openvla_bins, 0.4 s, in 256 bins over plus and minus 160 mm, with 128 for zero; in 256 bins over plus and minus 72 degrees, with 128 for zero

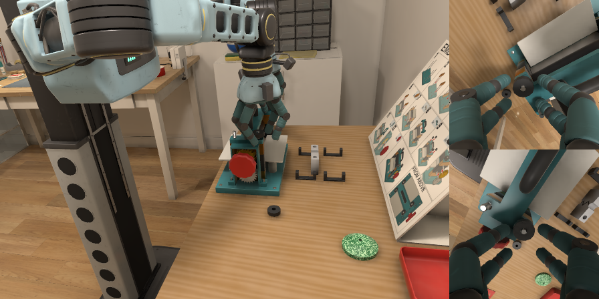R 79 -34 729, 11 88 46, 94 -24 25, 34, tips 18 -25 131, 19 25 131, -19 24 131, -19 -24 131. L 108 -123 893, 10 88 46, -70 39 -59, 33, tips 19 25 131, 19 -25 131, -19 -25 131, -19 24 131. Base. Camera 1257, -10 -88 -46

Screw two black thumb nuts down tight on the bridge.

130 127 129 126 111 119 58 128 131 128 128 125 128 128 125 128 128 131 128 124 128 129 126 111 119 49 128 123 127 128 133 127 128 134 127 128 123 128 128 128 128
